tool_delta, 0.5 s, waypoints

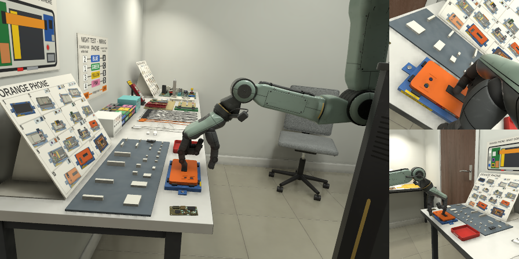R 34 330 788, 3 100 0, -100 3 -1, 41, tips 19 13 149, 19 95 149, 8 52 90, -13 48 80. Base. Camera 376, 2 27 96, 100 -8 0

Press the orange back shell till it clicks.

R500497494505500500504t500500500i501508501m500500499r500500500 B500500500
